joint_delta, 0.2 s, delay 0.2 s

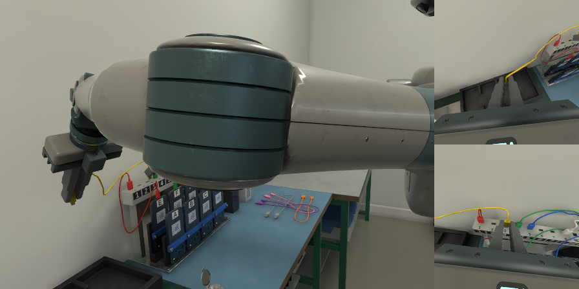R joints 93 4 -97 75 -134 72 -98, 839 70 277, 75 -1 -66, -1 -100 0, 16. L joints 114 65 -110 99 -97 52 -154, 738 427 343, 63 -14 -76, -21 -98 0, 12. Torso joints 703. Base. Camera 158 819 566, 49 -85 -21, -87 -49 -5

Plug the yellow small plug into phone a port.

R492492496473497483490484 L500500500500500500500488
